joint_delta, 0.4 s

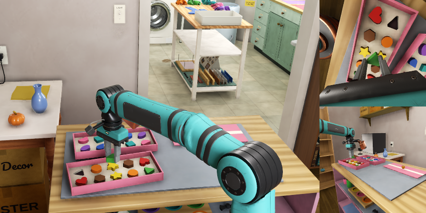R joints -39 8 89 0 83 81, 587 425 94, 0 -1 -100, 66 75 0, 33. Base. Camera -559 338 852, 90 -5 -44, -4 -100 4

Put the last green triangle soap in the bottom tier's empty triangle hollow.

R440564428503506574491 B500500500
